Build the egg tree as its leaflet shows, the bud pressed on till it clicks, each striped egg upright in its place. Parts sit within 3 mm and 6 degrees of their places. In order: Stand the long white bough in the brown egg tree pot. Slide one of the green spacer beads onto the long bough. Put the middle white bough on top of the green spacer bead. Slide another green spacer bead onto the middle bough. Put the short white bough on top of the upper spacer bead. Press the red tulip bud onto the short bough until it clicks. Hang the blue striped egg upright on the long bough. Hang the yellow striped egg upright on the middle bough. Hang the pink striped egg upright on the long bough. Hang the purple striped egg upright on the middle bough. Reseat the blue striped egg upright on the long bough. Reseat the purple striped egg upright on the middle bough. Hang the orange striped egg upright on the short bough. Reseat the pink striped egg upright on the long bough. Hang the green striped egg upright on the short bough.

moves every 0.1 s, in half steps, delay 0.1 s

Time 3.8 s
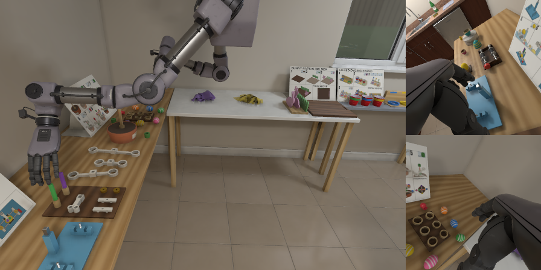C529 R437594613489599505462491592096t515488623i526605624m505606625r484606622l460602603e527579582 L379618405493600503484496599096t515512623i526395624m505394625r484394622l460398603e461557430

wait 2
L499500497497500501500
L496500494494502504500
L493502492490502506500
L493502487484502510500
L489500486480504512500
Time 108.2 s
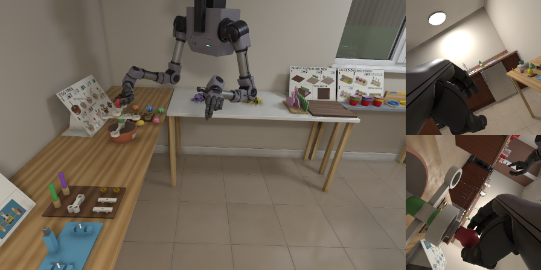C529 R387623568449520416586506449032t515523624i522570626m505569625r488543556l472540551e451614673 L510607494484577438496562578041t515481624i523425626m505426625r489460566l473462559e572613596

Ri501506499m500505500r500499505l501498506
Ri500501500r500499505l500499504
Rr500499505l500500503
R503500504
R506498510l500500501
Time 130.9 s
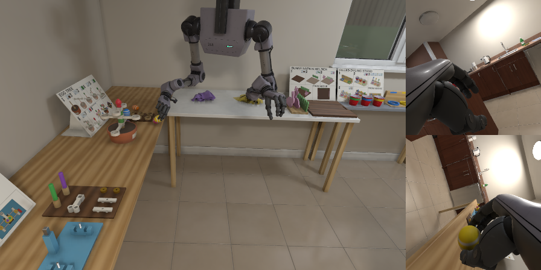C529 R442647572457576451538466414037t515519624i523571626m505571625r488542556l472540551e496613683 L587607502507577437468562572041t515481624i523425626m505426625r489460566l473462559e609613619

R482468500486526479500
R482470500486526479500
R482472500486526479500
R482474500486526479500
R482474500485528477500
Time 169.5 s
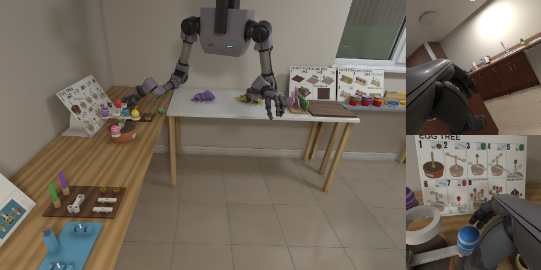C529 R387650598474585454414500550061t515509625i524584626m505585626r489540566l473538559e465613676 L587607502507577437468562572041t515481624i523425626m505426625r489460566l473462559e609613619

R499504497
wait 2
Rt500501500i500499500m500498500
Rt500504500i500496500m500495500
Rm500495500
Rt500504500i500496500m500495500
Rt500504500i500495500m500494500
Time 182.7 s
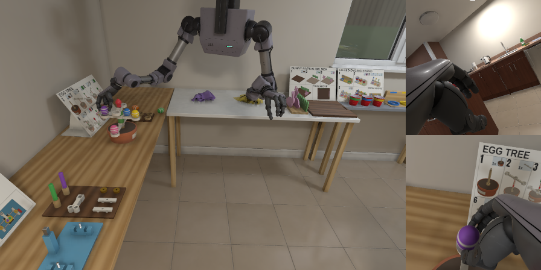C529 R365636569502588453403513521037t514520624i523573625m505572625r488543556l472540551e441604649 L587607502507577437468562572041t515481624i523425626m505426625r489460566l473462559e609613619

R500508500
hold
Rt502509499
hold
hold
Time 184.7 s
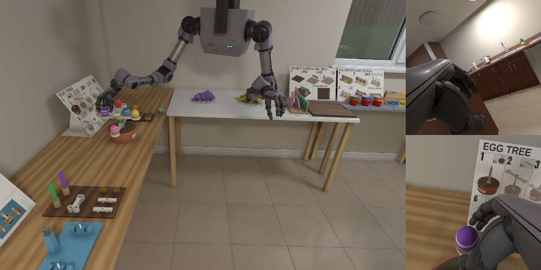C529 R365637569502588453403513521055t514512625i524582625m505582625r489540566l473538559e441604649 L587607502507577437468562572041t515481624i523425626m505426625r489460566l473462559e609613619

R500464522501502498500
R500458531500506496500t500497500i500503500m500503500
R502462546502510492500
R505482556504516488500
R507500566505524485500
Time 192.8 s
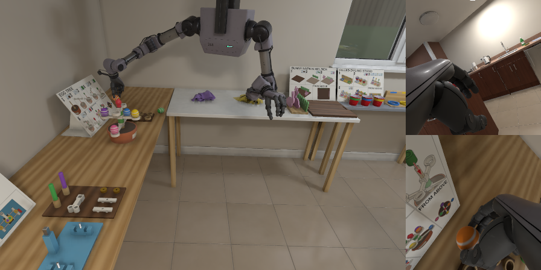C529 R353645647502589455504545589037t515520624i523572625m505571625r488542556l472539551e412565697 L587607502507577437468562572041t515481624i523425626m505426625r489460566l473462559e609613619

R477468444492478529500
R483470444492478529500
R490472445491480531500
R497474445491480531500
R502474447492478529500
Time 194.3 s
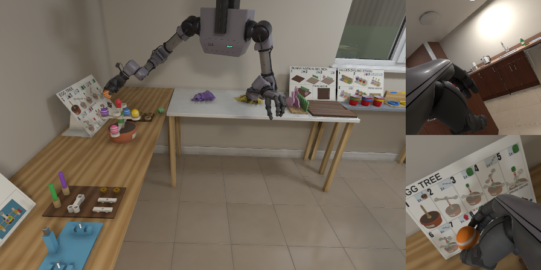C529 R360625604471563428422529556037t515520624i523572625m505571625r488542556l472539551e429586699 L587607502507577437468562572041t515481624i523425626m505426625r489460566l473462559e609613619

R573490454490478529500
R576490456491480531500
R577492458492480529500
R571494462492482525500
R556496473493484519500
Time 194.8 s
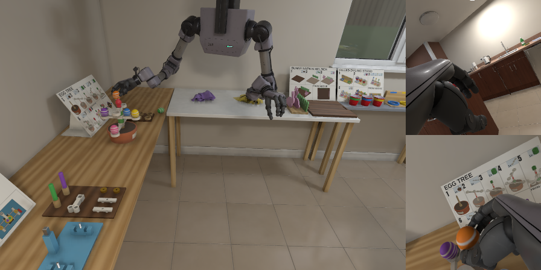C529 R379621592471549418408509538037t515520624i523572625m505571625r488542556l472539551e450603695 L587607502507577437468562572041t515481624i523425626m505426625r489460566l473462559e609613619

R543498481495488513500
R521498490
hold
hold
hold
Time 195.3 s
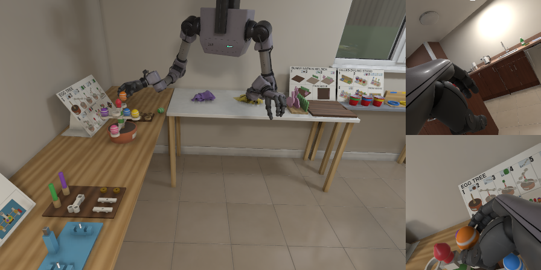C529 R389620587473543414405500530037t515520624i523572625m505571625r488542556l472539551e460607693 L587607502507577437468562572041t515481624i523425626m505426625r489460566l473462559e609613619

R498506495
R496510489504500500500
R495516484507500499500
R495520484507500499500
R496522489
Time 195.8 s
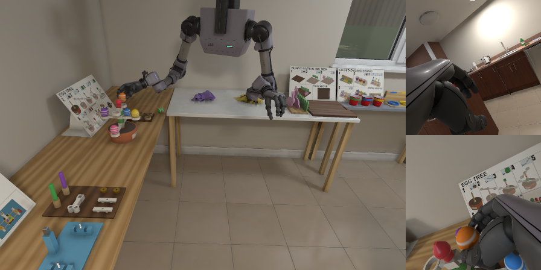C529 R388622586473545415405500530037t515520624i523572625m505571625r488542556l472539551e461609690 L587607502507577437468562572041t515481624i523425626m505426625r489460566l473462559e609613619

R500518496
R500514500
R500508500
R500504500
hold
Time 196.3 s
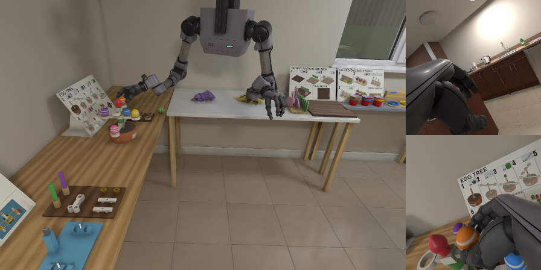C529 R388627584473547416405499530037t515520624i523572625m505571625r488542556l472539551e462610688 L587607502507577437468562572041t515481624i523425626m505426625r489460566l473462559e609613619

hold
Rt501511498i500495499m500494498r500501499l500501500
Rt501509499i500496500m500495499
Rt501507499i500497500m500496499r500501500
Rt500506499r500500502l500500501
Rt500505499m500497499r500499503l500499502
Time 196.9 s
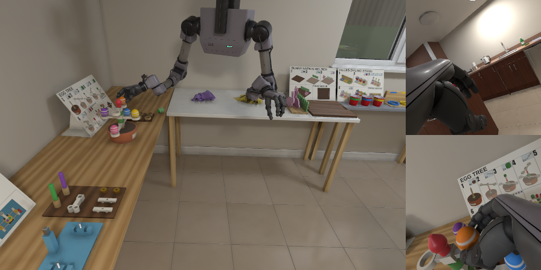C529 R388627584473547416405499530038t515519625i523572625m505572625r488543556l472540551e463610688 L587607502507577437468562572041t515481624i523425626m505426625r489460566l473462559e609613619

Ri500498499l500499503
Rt500504500i500499500m500498500l500499502
Rt500501500m500499500r500500499l500500499
Rt501500500i500500501m500501500r500501499l500501498
Rt500499500i500501500r500501499
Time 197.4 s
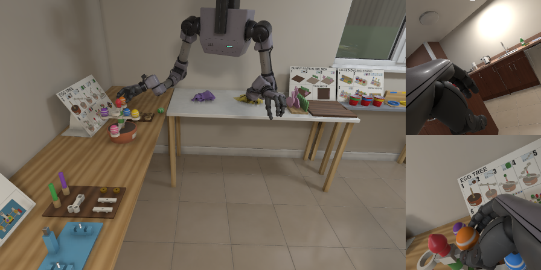C529 R388627584473547416405499530039t515518625i523573625m505572626r488542558l472539553e462610688 L587607502507577437468562572041t515481624i523425626m505426625r489460566l473462559e609613619

Rm500501500
Rt500499500i500502500m500501500
Rt500497500i500503500m500503500
Rt500494500i501507500m500507500r500499502l500499502
Ri501507500m500508500r500499505l500499504
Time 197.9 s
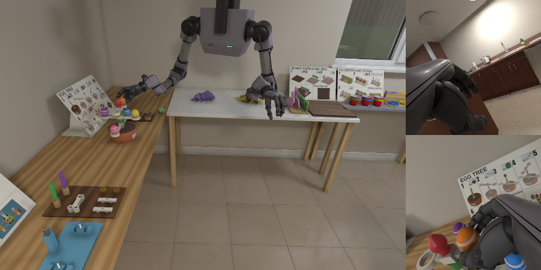C529 R388627584473547416405499530043t515516625i523575626m505574626r488543557l472540552e462610688 L587607502507577437468562572041t515481624i523425626m505426625r489460566l473462559e609613619

Rr500499505l500499504
Rr500499505l500499504
Rr500498504l500499504
Rl500499503
hold
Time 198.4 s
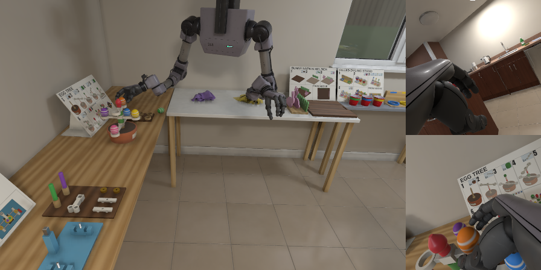C529 R388627584473547416405499530055t515511625i524582626m505582626r489540565l473538558e462610688 L587607502507577437468562572041t515481624i523425626m505426625r489460566l473462559e609613619

Rr500500501
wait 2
R504498506
R506492514
R508484529
R511476539501502498500t500499500i500502500m500502500
R519474548504508497500t500497500i500503500m500503500
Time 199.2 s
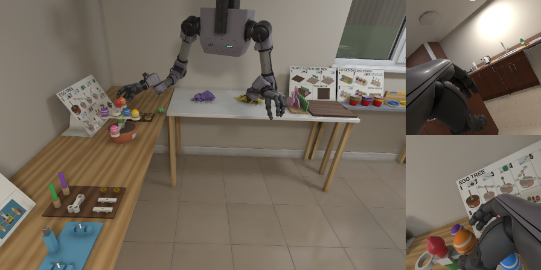C529 R389624588473547416405499530056t515511625i524582626m505582626r489540566l473538559e462608692 L587607502507577437468562572041t515481624i523425626m505426625r489460566l473462559e609613619

R524474550505514498500
R528482550508522497500
R528490546509528496500
R528494541510532494500
R527498536510530494500
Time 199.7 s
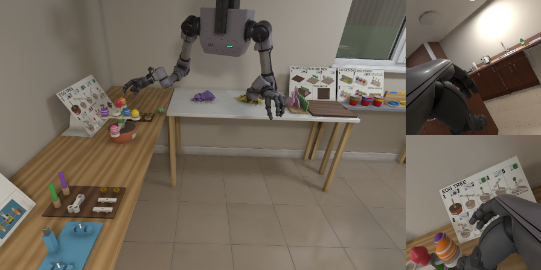C529 R395620602460553425412500547061t515509625i524584626m505585626r489540566l473538559e467607699 L587607502507577437468562572041t515481624i523425626m505426625r489460566l473462559e609613619

R520498526508524497500
R513498518505516498500
R506500510503510499500
hold
hold
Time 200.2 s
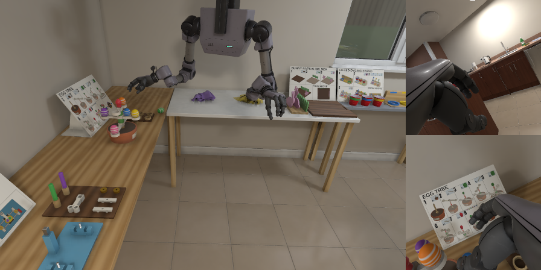C529 R399619607450558435421500561061t515509625i524584626m505585626r489540566l473538559e478610694 L587607502507577437468562572041t515481624i523425626m505426625r489460566l473462559e609613619

hold
B501501499
B504504496
B509509492
B514514487
B519519483
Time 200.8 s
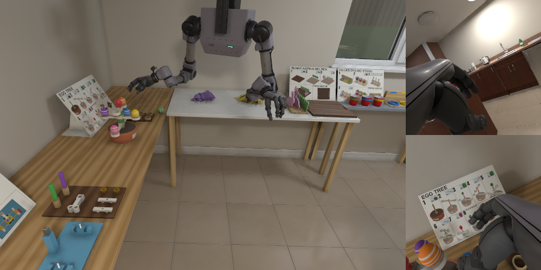C529 R399619607449558436421499562061t515509625i524584626m505585626r489540566l473538559e480611692 L586607498506577436469562572041t515481624i523425626m505426625r489460566l473462559e610613616

B524523479
B528527476
B533532472
B537535468
B540538465
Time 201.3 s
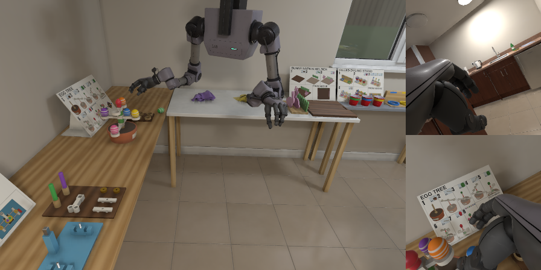C529 R402619600444558441427499568061t515509625i524584626m505585626r489540566l473538559e489610679 L579607475500577436476562575041t515481624i523425626m505426625r489460566l473462559e613613593

B543541462
B546544460
B549546457
R499498497500500500500 B550547456
B552549454
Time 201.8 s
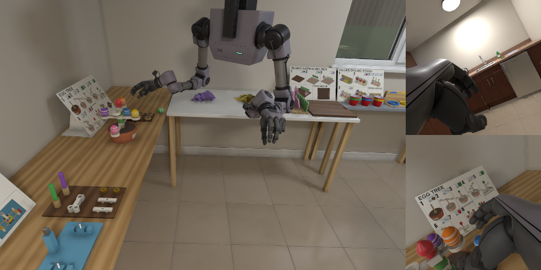C529 R406619588436558450438500578061t515509625i524584626m505585626r489540566l473538559e503610655 L562607439491577437487562577041t515481624i523425626m505426625r489460566l473462559e613613552

B553550454
B553550454
B555552452
B555551453
B553549455
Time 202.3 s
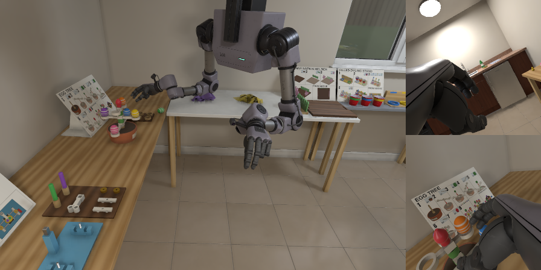C529 R409619574428558461452500588061t515508625i524584626m505585626r489540566l473538559e516610623 L537607400480577439501562578041t515481624i523425626m505426625r489460566l473462559e606613503

B551548456
B550548456
B547545459
B545543460
B542540463
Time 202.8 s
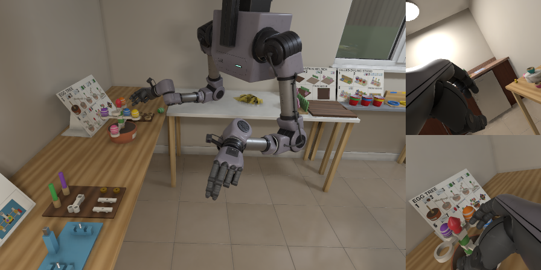C529 R409619560423558473467500594061t515508625i524584626m505585626r489540566l473538559e523610591 L507607368471577443513562577041t515481624i523425626m505426625r489460566l473462559e592613458

B539538465
B535533470
B532530472
B527526476
B522522480
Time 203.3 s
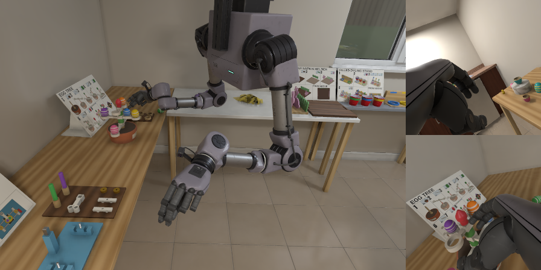C529 R407619551420558483478500598061t515508625i524584626m505585626r489540566l473538559e524610567 L482607349464577447522562575041t515481624i523425626m505426625r489460566l473462559e577613426

R502502501 B517518485
B513513489
B508508493
hold
hold
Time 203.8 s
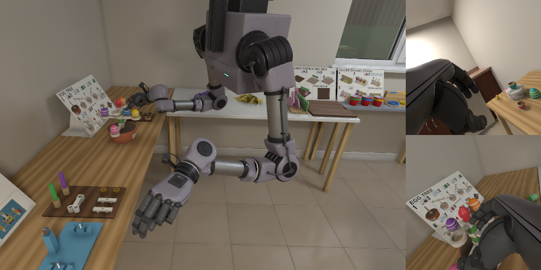C529 R406619547420558486483500599061t515508625i524584626m505585626r489540566l473538559e524611556 L472607342462577449526562574041t515481624i523425626m505426625r489460566l473462559e569613413

hold
hold
hold
R496506496500504496500
R492514489500510491500
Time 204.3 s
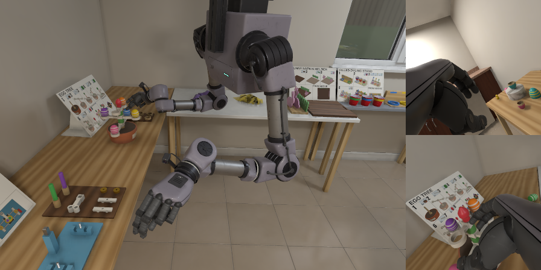C529 R407620548420558487483499599061t515508625i524584626m505585626r489540566l473538559e524611556 L473607342462577449526562574041t515481624i523425626m505426625r489460566l473462559e569613413

R486524479497516487500
R484532474497520483500
R481536470499522479500
R479540467499526475500
R475542465499526475500
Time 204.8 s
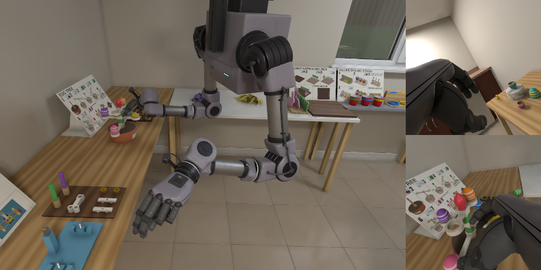C529 R403628542428570499500502600061t515508625i524584626m505585626r489540566l473538559e515616539 L473607342462577449526562574041t515481624i523425626m505426625r489460566l473462559e569613413

R474540467498526477500
R479538471498524477500
R482534473499522479500
R484526478499518484500
R489518486499512488500
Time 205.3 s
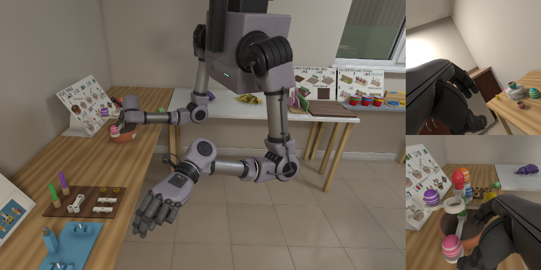C529 R398638534445583512523500597061t515508625i524584626m505585626r489540566l473538559e497616523 L472607342462577449526562574041t515481624i523425626m505426625r489460566l473462559e569613413

R496508494499506493500
hold
R500502500
hold
R497500501
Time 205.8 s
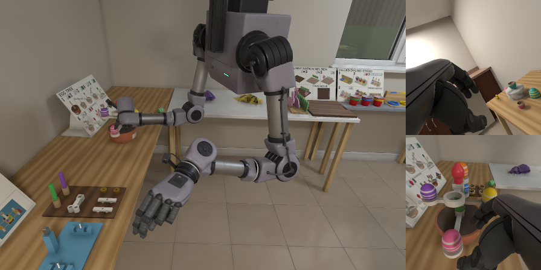C529 R397640533449585514527500596061t515508625i524584626m505585626r489540566l473538559e492615520 L473607342462577449526562574041t515481624i523425626m505426625r489460566l473462559e569613413

R491504504
R483510507
R474518511
R469524513
R471528512
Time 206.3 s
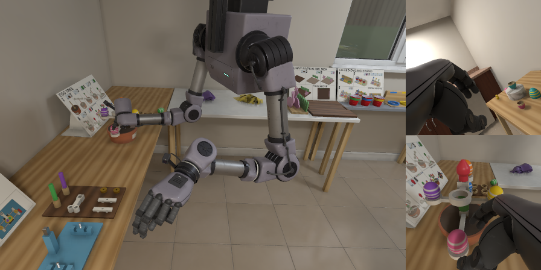C529 R393643535449585514527500596061t515508625i524584626m505585626r489540566l473538559e489614521 L473607342462577449526562574041t515481624i523425626m505426625r489460566l473462559e569613413

R475528510
R481526506
R487520504
R490514502
R493508501
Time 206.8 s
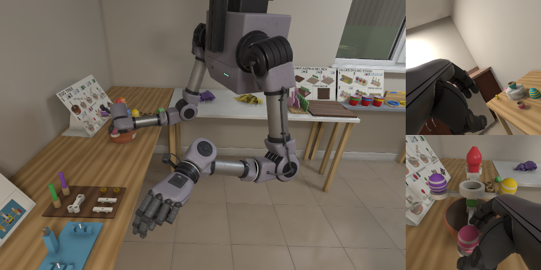C529 R387650537449585514527500596061t515508625i524584626m505585626r489540566l473538559e484613523 L473607342462577449526562574041t515481624i523425626m505426625r489460566l473462559e569613413

R497504501
hold
hold
Rt500503500i500498500m500496500
Rt500505500i500496500m500495500
Rm500495500
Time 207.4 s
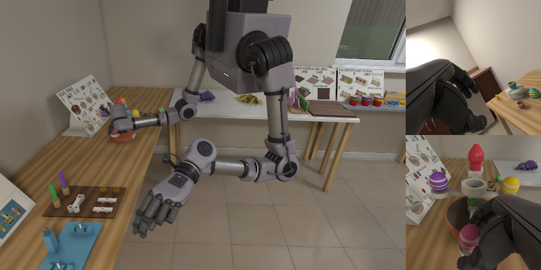C529 R387651537449585514527500596058t515510625i524583626m505583626r489540566l473538559e483613523 L473607342462577449526562574041t515481624i523425626m505426625r489460566l473462559e569613413

Rt500504500i500496500m500494500
Rt500504500i500495500m500494500
Rt500504500i500495500m500494500
Rt500504500i499494500m500499500
Rt500504500i499494500
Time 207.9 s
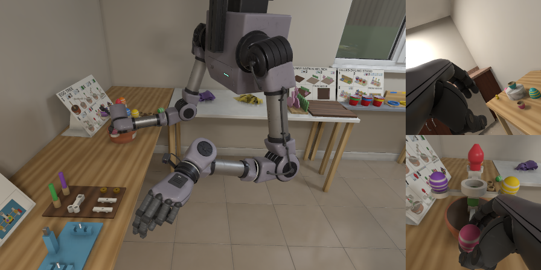C529 R387651537449585514527500596044t515516625i523576626m505575626r489540566l473538559e483613523 L473607342462577449526562574041t515481624i523425626m505426625r489460566l473462559e569613413

Rt500504500i500499500
Rt500505500
Rt500505500
Rt500502500
Rt500504499i500494499m500496499r500500499
Rt501509498i499491498m500493498r500500497l500500498
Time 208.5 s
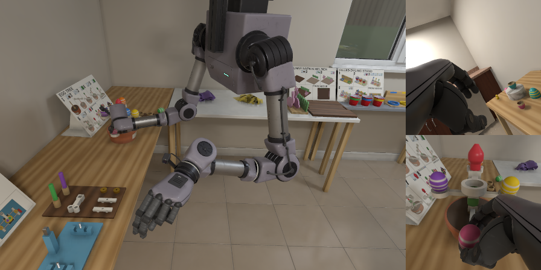C529 R387651537449585514527500596040t515522625i523576626m505576626r489540566l473538559e483613523 L473607342462577449526562574041t515481624i523425626m505426625r489460566l473462559e569613413

Rt501514497i499490498m500491498
Rt501514497m500493498r500500497l500500497
Rt501515497r500500497
Rl500500498
Rr500500497l500500498
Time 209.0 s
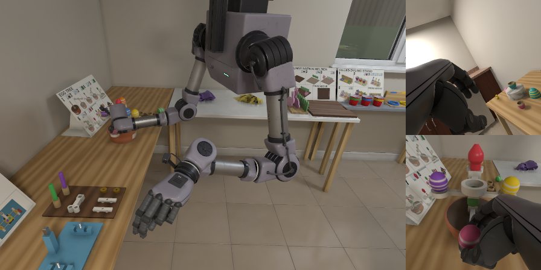C529 R387650537449585514527500596037t515522624i523574625m505574625r489540561l473538556e483613523 L473607342462577449526562574041t515481624i523425626m505426625r489460566l473462559e569613413

hold
Rt502514497r500501497l500501498
R503496499
R505490498r500501498l500501498
R513476496
R521460495
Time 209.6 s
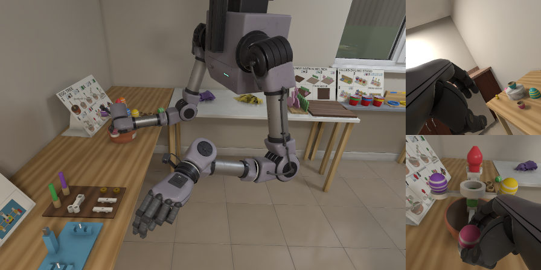C529 R388649537449585514527500596037t515522624i523574625m505574625r488541557l473539553e484613523 L473607342462577449526562574041t515481624i523425626m505426625r489460566l473462559e569613413

R524452492502502501500r500501499l500501499
R522454491502506501500
R516470490504514500500
R505490491508522502500
R496510491513528502500
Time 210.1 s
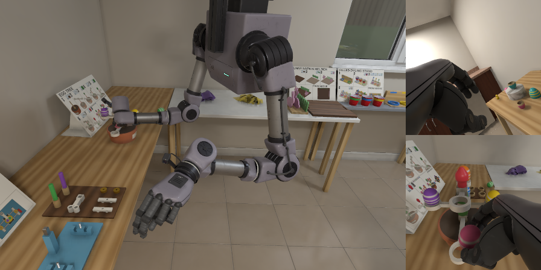C529 R393639535450584520533498594037t515522624i523574625m505574625r488542556l472540551e487614520 L473607342462577449526562574041t515481624i523425626m505426625r489460566l473462559e569613413

R490522493513532502500
R488524494511528501500
R489518495508520502500
R495512497506514501500
hold
